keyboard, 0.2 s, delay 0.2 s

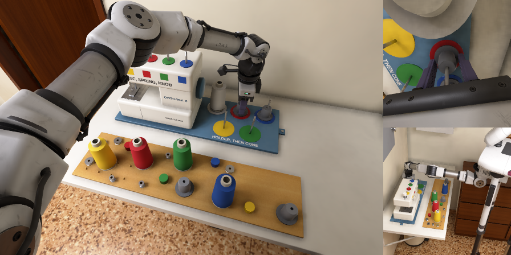R 174 546 566, 1 100 0, 14 0 99, 44. Base. Camera 588, -1 76 65, 100 1 0

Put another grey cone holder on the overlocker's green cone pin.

> d1 r39 s10 e5
